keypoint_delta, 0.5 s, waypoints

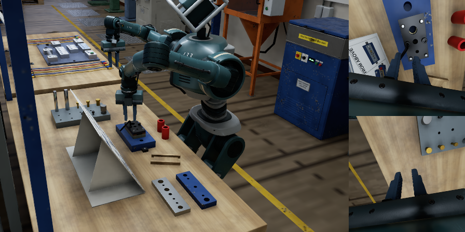R -283 567 1754, 0 100 0, -90 0 -44, 22. L -163 688 1399, 2 100 4, 100 -2 0, 26. Base. Camera 809, 2 43 90, 100 -4 0

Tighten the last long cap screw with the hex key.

R500500500 L495502511498501490504500521
